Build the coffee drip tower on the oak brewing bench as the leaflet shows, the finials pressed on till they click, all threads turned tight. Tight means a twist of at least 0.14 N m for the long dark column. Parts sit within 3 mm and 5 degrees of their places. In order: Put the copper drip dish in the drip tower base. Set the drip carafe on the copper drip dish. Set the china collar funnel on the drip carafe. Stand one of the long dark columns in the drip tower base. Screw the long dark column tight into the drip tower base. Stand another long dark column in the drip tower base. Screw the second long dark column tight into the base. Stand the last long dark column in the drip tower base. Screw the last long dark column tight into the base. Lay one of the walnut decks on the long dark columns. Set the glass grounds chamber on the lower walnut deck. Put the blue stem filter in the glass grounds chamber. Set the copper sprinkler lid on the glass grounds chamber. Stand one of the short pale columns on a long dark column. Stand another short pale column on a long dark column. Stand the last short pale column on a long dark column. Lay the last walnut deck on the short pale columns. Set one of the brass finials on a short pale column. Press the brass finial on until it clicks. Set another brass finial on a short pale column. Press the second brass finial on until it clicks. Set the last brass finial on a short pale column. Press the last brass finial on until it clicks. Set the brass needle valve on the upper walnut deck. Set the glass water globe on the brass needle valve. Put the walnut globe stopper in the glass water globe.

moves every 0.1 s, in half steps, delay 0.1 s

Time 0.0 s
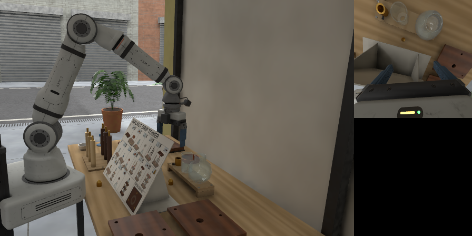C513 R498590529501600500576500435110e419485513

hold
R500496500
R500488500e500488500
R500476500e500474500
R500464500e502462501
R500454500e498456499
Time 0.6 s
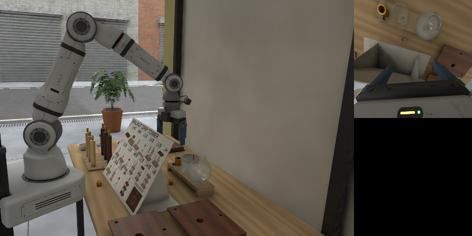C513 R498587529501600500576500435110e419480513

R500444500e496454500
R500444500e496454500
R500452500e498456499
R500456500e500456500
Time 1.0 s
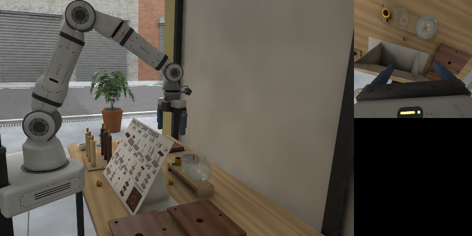C513 R498576529501600500576500435110e418471513

R500456500e500456500
R500458500e502456501
R500458500e502456501
R500458500e500456500
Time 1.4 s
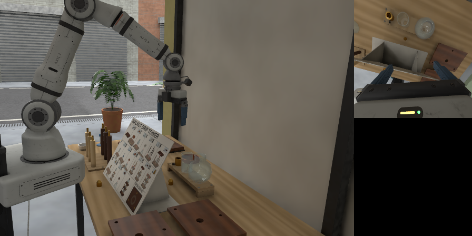C513 R498568529501600500576500435110e418464513

R500456500e500456500
R500456500e500456500
R500454500e500456500
R500454500e500456500
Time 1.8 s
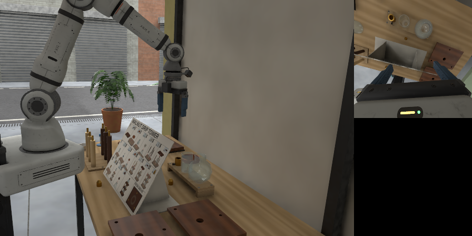C513 R498559529501600500576500435110e418455513

R500456500e500456500
R500458500e500456500
R500460500e500456500
R500464500e504458500
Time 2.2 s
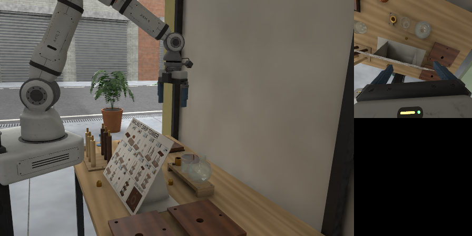C513 R498549529501600500576500435110e418444513

R498474499e506464501
R500488500
hold
hold
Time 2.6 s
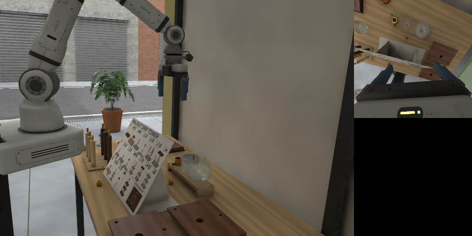C513 R498545529501600500576500435110e419439513

hold
hold
hold
B505500505
B516500513
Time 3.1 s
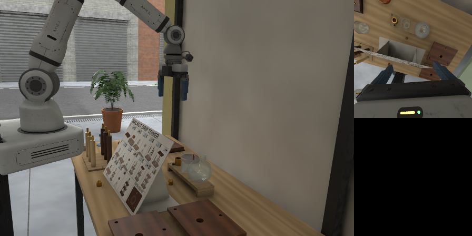C513 R498545529501600500576500435110e419439513

B526501524
B531501533
B530500535
B522501530
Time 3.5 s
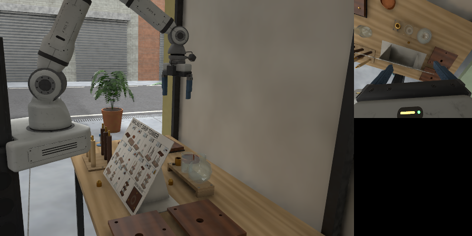C513 R503545541501600500578500437110e424439521

hold
hold
hold
hold
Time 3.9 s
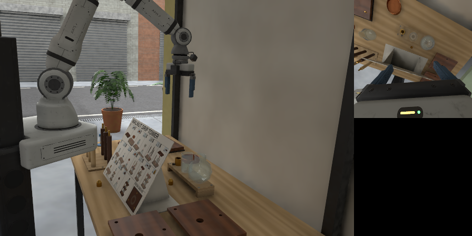C513 R504545550500600500581500441110e427439527

hold
R500500500
hold
hold
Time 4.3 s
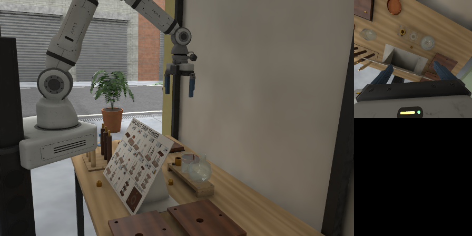C513 R504545550501600500581500441110e427439527

hold
R503512511 B500500500
R505528522
R511550542
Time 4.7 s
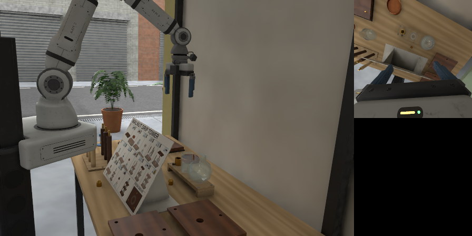C513 R504545551501600500581500441110e427440528

R516566554
R516576564
R517580567
R518582570
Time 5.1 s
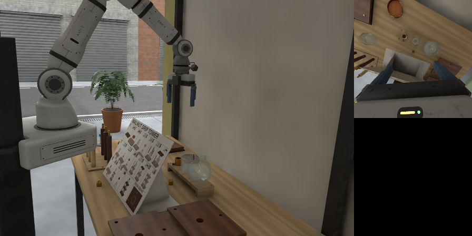C513 R508560563500600500581500441110e439447537

R518582570
R518582570
R517582567
R517582567
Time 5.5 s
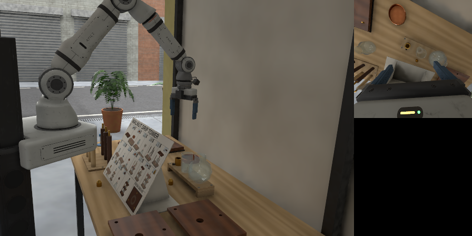C513 R511575575500600500581500441110e448455545

R519582568
R518582570
R518582570
R518582570
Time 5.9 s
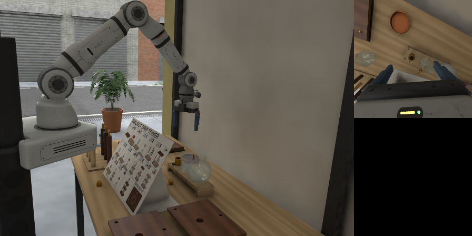C513 R515592589500600500581500441110e457468556

R519582568
R517582567
R517582567
R519582568
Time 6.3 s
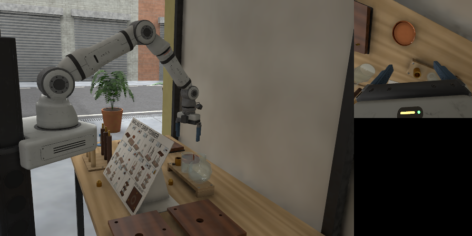C513 R518609604500600500581500441110e464485567

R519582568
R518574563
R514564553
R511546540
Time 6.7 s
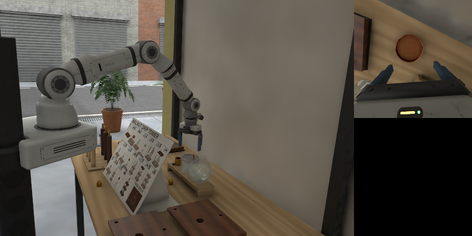C513 R522627619500600500581500441110e468509577

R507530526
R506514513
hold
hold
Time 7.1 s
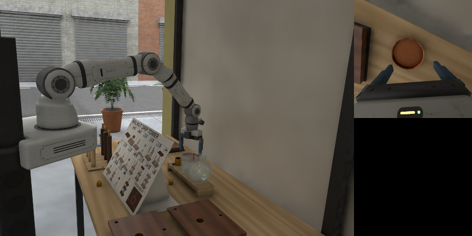C513 R524633624500600500581500441110e468515579

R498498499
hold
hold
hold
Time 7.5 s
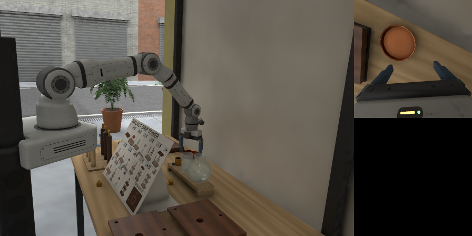C513 R524633624500600500581500441110e468515579

R501494510
R502488523498500499500
R501482543
R501484555
R502496558
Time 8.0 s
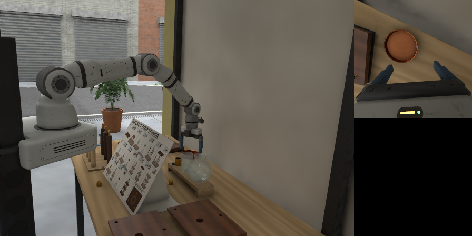C513 R524630630501600500581499441110e466518582

R502512553
R502518542
R502514527
hold
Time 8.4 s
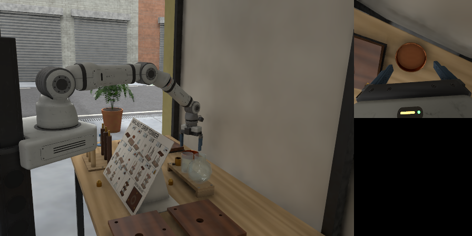C513 R524632640501600499581499441110e464529585

R500500504
hold
hold
hold
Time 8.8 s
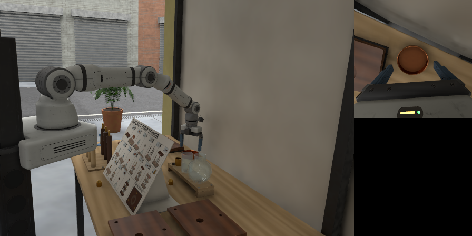C513 R524633641501600500581499441110e464530585

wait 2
R500510500
R500520500
R500532500
R500536500
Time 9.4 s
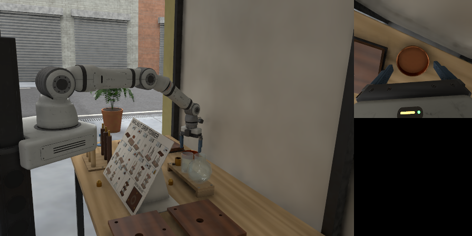C513 R525636641501600500581499441110e464532585

R498534499
R500526500
R500514500
hold
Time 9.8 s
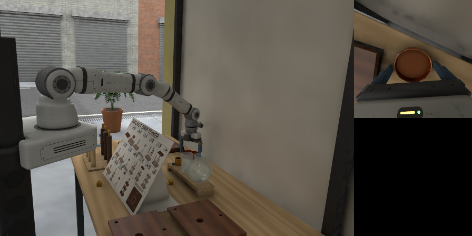C513 R524642641501600500581499441110e464539585

hold
hold
R500498500500500500482
hold
hold
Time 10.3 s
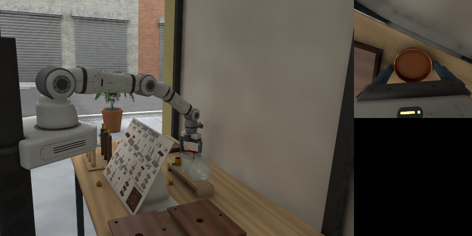C513 R524642641501600500581499441108e464539585

hold
hold
hold
hold
R500500500500500500504
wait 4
R500482500
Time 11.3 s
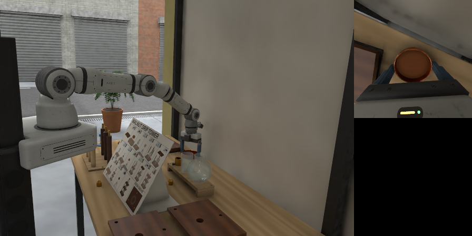C513 R524642641501600500581499441100e464539585

R495464504
R479440515
R456432529
R435438547
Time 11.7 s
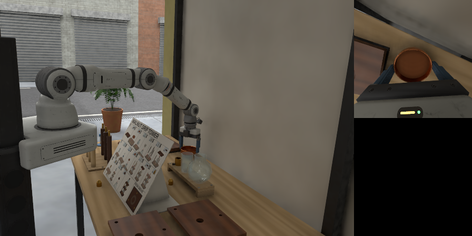C513 R520632644501600500581499441100e462527587

R422458557
R414472562
R413476564
R412476563
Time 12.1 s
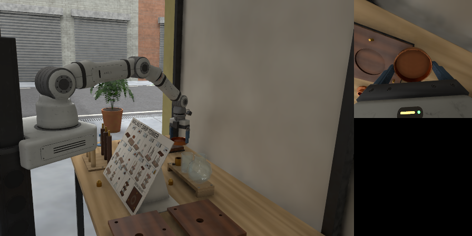C513 R506626654501600499581499441100e455520592

R413476564
R413488564
R416502563
R429528550
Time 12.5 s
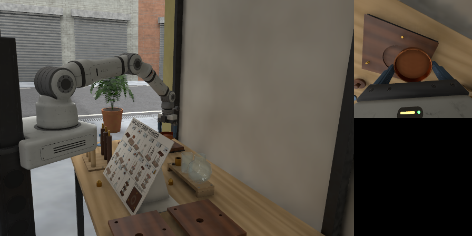C513 R488622668501600500581499441100e445517599

R447548536
R471550520
R486538510
R495518504
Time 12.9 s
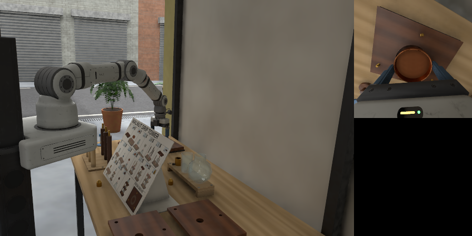C513 R478632675501600499581499441100e439526604

R497506501
hold
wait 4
R500500500
R502504501
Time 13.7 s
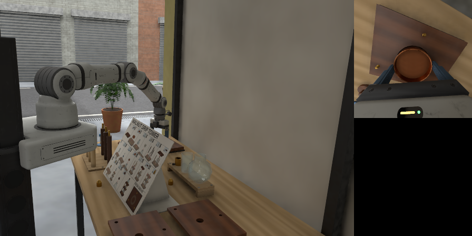C513 R478633675501600500581499441100e439527605

R502508501
R500510500
R500510500
R500508500
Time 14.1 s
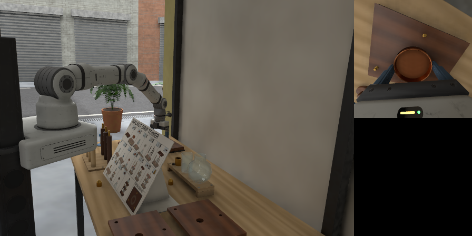C513 R478635675501600500581499441100e439529605

R500508500
R500510500
R500508500
R500498500
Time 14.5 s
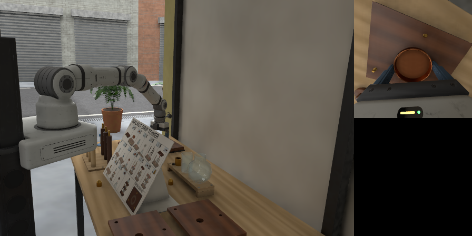C513 R478636675501600500581499441100e439531605

hold
hold
hold
hold
hold
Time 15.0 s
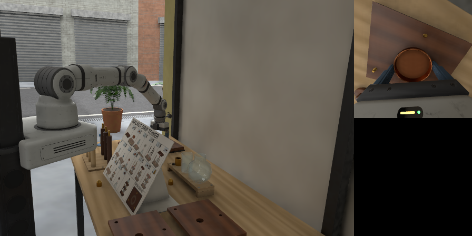C513 R478636675501600500581499441100e439531605

R500498500500500500511
R500500500
hold
hold
hold
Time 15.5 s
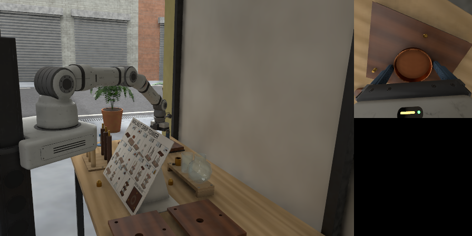C513 R478637675501600500581499441110e439532605

hold
R498482499
R498460496
R492434483
R482422465
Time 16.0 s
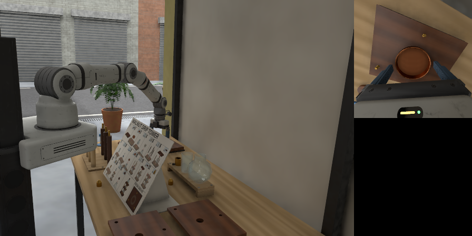C513 R478630674501600500581499441110e439523604

R469424441
R458438420500500500462
R453448409
R454452408
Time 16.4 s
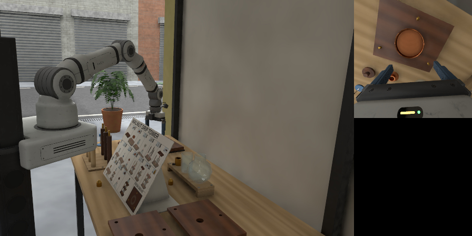C513 R470616659501600501581499441104e436496599

R452454407
R452454407
R450462406
R452474407
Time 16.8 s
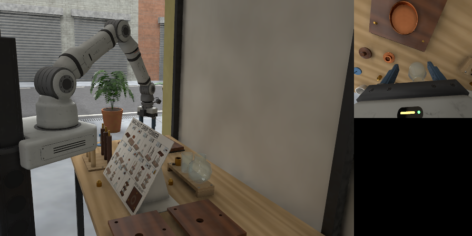C513 R460607640501600501581499441072e431476589

R456504416
R463526430499500502500
R474536451
R486528470
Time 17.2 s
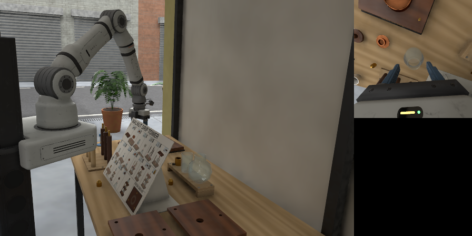C513 R453610627501600500581500441072e430471586

R492516486
hold
R500500500
hold
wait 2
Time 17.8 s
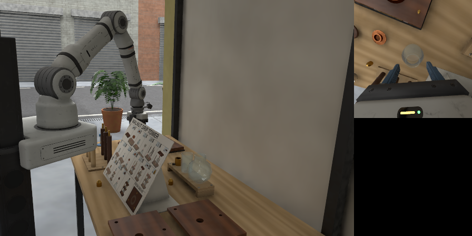C513 R452613624500600500581500441072e430472586

hold
R502510501
R501522503
R501534503
R501540503
R500536500
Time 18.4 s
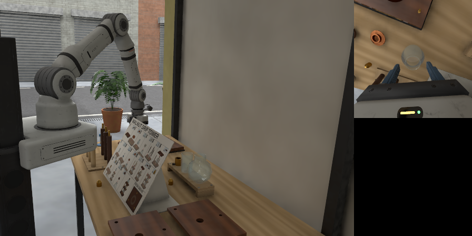C513 R452618625500600500581500441072e432477589

R502528501
R500514500
hold
hold
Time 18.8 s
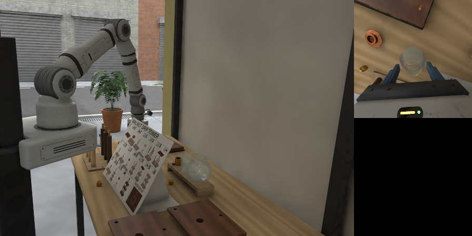C513 R452623625500600500581500441072e433480591

R500500500500500500467
R500500500
hold
hold
hold
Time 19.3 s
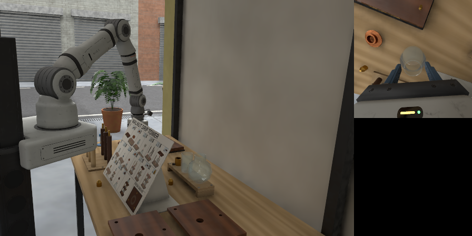C513 R452623625500600500581500441055e433480591

hold
hold
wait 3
R502482501
R503462507
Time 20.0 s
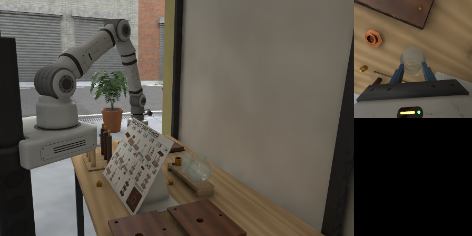C513 R452623625500600500581500441047e433480591

R511440524
R522430544
R537438570
R544454584
